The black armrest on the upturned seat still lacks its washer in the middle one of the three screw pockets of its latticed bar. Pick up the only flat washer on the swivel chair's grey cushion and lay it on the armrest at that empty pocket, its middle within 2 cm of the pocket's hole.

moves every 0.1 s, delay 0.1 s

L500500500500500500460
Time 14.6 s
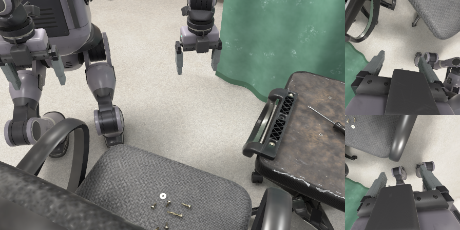C547 R424615381500600500401500483094e353569386 L522632418500600501402500482094e527584489

L498502494499499500460
L496504485497497499460
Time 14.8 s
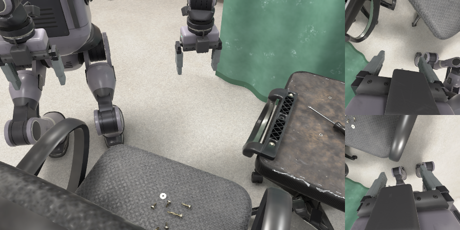C547 R424615381500600500401500483094e353569386 L521633417500600500402500482094e528585489

L493507474495494498500
L490511465493492497500
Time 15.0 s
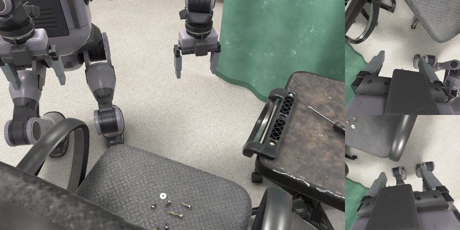C547 R424615381500600500401500483094e353569386 L520634412501600497403501478064e529593484

L488514458492492496460
L487515455492491496500
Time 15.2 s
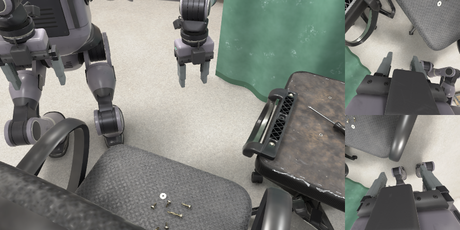C547 R424615381500600500401500483094e353569386 L517637402505599491404502472054e528605475

L487517454492491496500
L487519454492492496500
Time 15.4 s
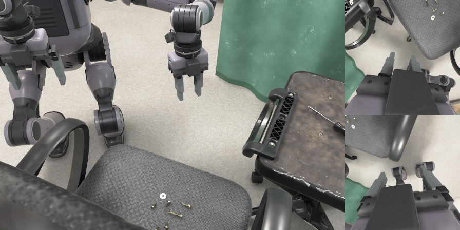C547 R424615381500600500401500483094e353569386 L514641392508599486406503465024e525612466

L486521453491492496500
L487521455492492497500
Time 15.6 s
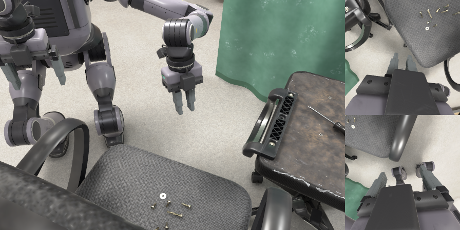C547 R424615381500600500401500483094e353569386 L511645382512597480409503459024e522618458

L488523456492492497500
L488525457492493497500
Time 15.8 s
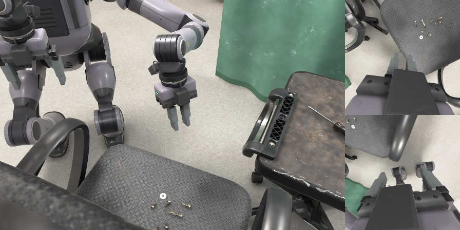C547 R424615381500600500401500483094e353569386 L508650372516596475412502453024e518622451

L489528459493493497500
L489530460494493497500
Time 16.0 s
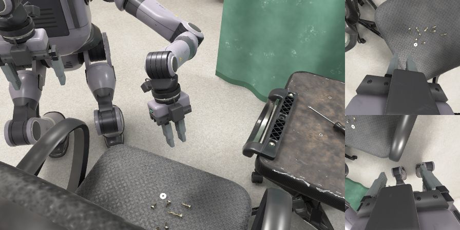C547 R424615381500600500401500483094e353569386 L505656363519594472414502448024e513625445

L490533463494494497500
L491536466494495497500
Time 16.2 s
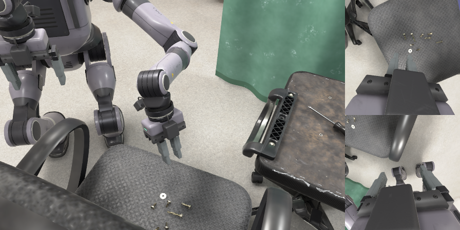C547 R424615381500600500401500483094e353569386 L502663354523592469417501444024e508629439

L493537473495496498500
L496535482497497499500e487508492
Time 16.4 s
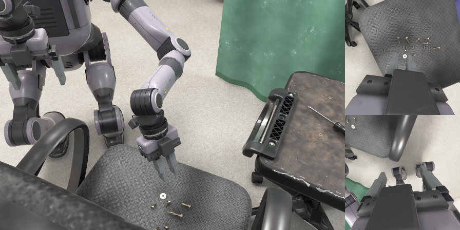C547 R424615381500600500401500483094e353569386 L500671348525591466419501441024e503632436

L499529490498499499500
L500521495
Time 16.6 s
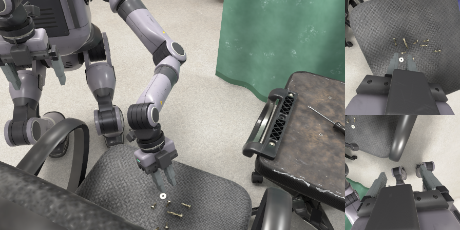C547 R424615381500600500401500483094e353569386 L500678345526590466420500440024e501633434

L500514499499500500500
L501506500
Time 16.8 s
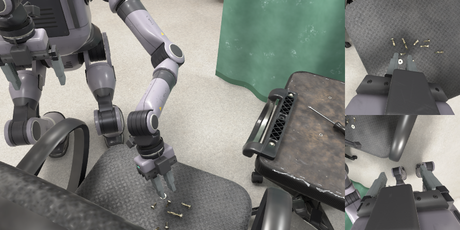C547 R424615381500600500401500483094e353569386 L500681345526590465420500440024e500634435

hold
hold
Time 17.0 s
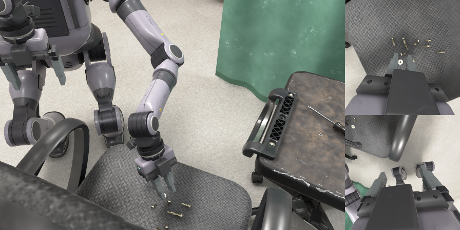C547 R424615381500600500401500483094e353569386 L500681345526590465420500440024e500634435

L500502501
L498510504
L496518507
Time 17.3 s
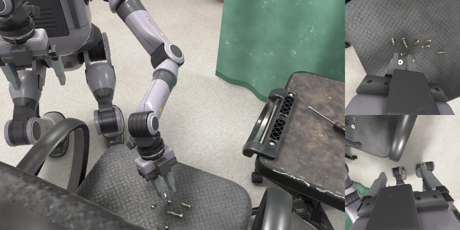C547 R424615381500600500401500483094e353569386 L500682345526590465420500440024e500635435

L497521505
L499520501500499500500
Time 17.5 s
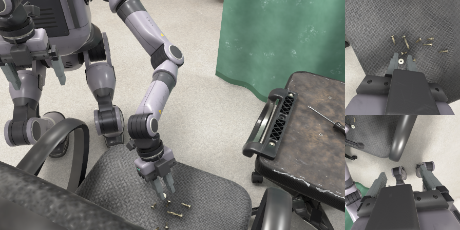C547 R424615381500600500401500483094e353569386 L499687347526590465420500440024e500636437

L500515500
L500509500
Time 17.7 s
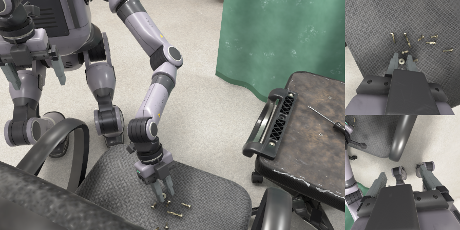C547 R424615381500600500401500483094e353569386 L499691347526590465420500440024e498637437

hold
L500502500
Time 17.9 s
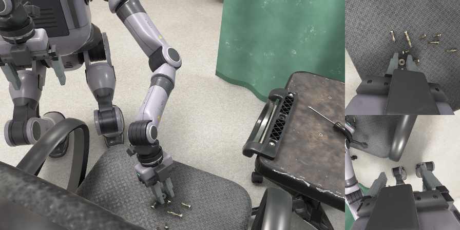C547 R424615381500600500401500483094e353569386 L499692347526590465420500440024e498638437

hold
hold
L500502500500500500497
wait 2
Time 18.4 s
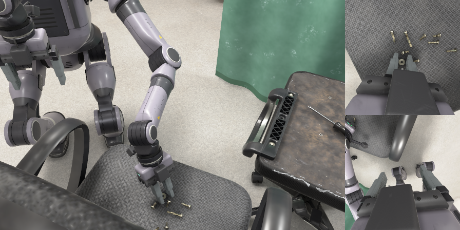C547 R424615381500600500401500483094e353569386 L499692347527590465420500440024e498638437

L500502500500501500497
hold
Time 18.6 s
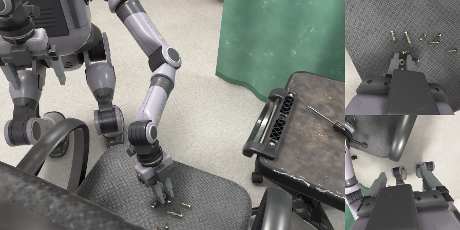C547 R424615381500600500401500483094e353569386 L499692347527590465420500440018e498638437

L500502500500500500497
hold
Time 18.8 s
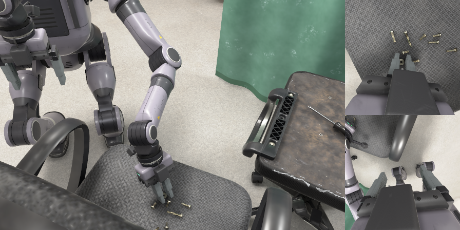C547 R424615381500600500401500483094e353569386 L499692347527590465420500440016e498638437

L500502500500500501497
hold
